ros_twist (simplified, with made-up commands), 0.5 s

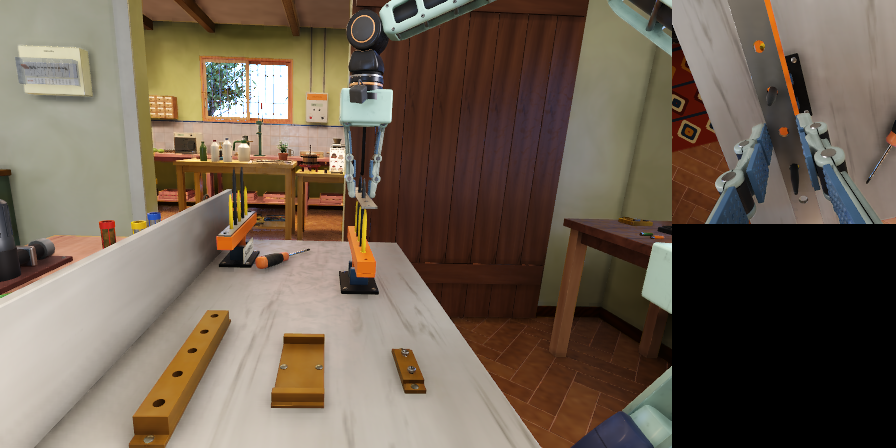R 510 -296 208, -1 0 -100, 98 18 -1, 26. Base. Camera 457 424 293, 14 -97 -22, -99 -15 3

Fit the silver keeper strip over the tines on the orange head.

twist: {linear: {x: 0.001, y: 0.000, z: -0.102}, angular: {x: 0.00, y: 0.00, z: 0.00}}
gripper: {position: 0.001}
cmd_vel: {linear: {x: 0.000, y: 0.000}, angular: {z: 0.000}}
